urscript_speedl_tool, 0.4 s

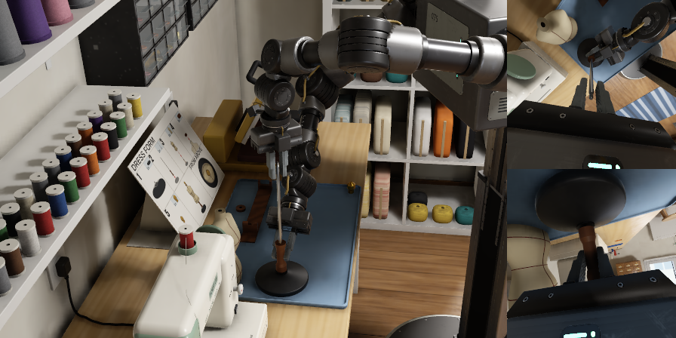R 16 1078 1443, -28 54 -79, 94 0 -33, 21. L 16 835 1445, 0 100 0, 92 0 40, 17. Base. Camera 1167, -2 50 87, 100 5 0

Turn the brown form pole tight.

speedl(in_tool([0.001, 0.000, -0.002, 0.39, -0.01, 0.25]), a=5) # right
rq_move(255) # right
speedl(in_tool([0.001, 0.000, 0.001, 0.00, 0.00, -2.23]), a=5) # left
rq_move(215) # left
set_base([0.000, 0.000, 0.000])
